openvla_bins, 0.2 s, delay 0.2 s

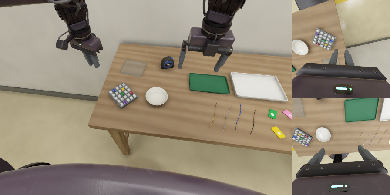R 178 -106 469, 0 56 83, 99 11 -8, 110. L -218 -141 574, 0 56 83, -89 -37 25, 21. Camera 575, 0 -56 -83

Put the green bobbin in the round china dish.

128 128 128 128 128 128 255 134 131 130 128 144 152 33
